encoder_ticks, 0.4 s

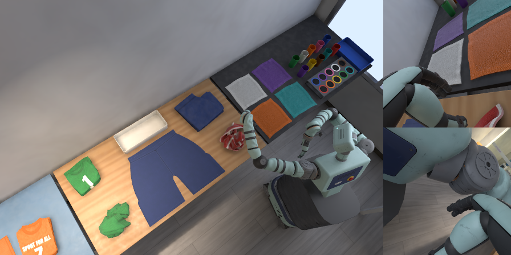R joints 114 11 -51 100 -98 95 124, 275 163 932, 0 0 -100, -79 61 0, 81, tips 13 -10 103, 18 89 104, 3 90 105. L joints 84 90 -42 74 138 -90 -4, 624 429 933, 0 0 -100, -79 61 0, 45, tips 13 -11 104, 18 -68 105, 4 -68 105. Torso joints 83. Base. Camera 12 1160 2662, 35 -18 -92, -34 -94 5
3341,2176,1469,3186,937,3134,3458,81,13,-10,103,18,89,104,3,90,105,2999,3073,1570,2891,3614,1028,2006,45,13,-11,104,18,-68,105,4,-68,105,83,0,0,2048

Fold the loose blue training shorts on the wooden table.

3341,2176,1469,3184,937,3135,3457,81,13,-10,103,18,89,104,3,90,105,2999,3073,1570,2889,3614,1028,2004,45,13,-10,104,18,-67,106,4,-68,105,83,-26,69,2025
